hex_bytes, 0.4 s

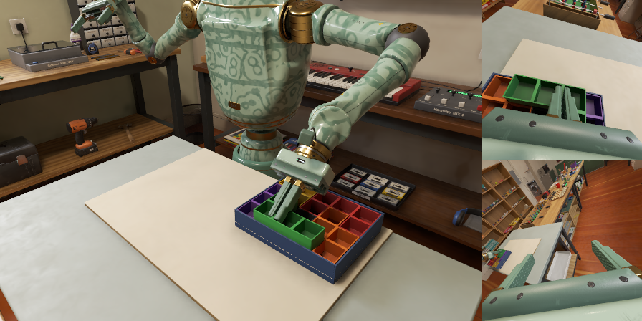R -525 139 1243, -20 42 -89, -92 23 32, 110. L 60 401 521, -53 63 -57, -73 1 69, 4. Camera 1275, -1 48 88, 100 3 0

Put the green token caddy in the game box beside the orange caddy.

8008008008008008000007987FE85A800800800FF8
